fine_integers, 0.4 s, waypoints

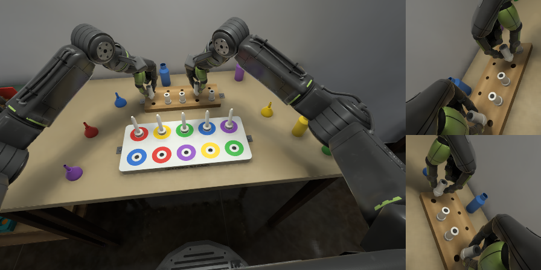R 601 -41 74, 1 0 -100, 81 58 0, 4, tips 15 33 124, 16 60 125, 6 44 72, -10 40 63, -21 39 57. L 600 110 74, 0 1 -100, -82 57 0, 6, tips 15 -31 124, 16 -60 125, 7 -43 74, -10 -40 65, -21 -39 59. Base. Camera 98 -7 485, 60 -6 -80, -10 -99 0
60054,-4128,7378,14367,27849,13,395,1523,3319,12390,1594,6042,12477,620,4386,7154,-965,4013,6321,-2096,3903,5687,60032,11043,7430,-14563,27782,110,553,1462,-3126,12395,1556,-6019,12516,671,-4340,7430,-974,-4016,6543,-2144,-3887,5933,0,0,0

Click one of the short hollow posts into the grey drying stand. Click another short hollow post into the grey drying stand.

55289,-4557,14254,14377,27858,-12,0,1597,4425,12120,1654,5068,12203,625,4405,6671,-962,4033,5844,-2086,3983,5326,54988,11852,13909,-14578,27814,-10,0,1557,-4021,12142,1664,-5171,12295,676,-4348,6908,-971,-4049,6114,-1987,-3909,5452,-9,18,-1
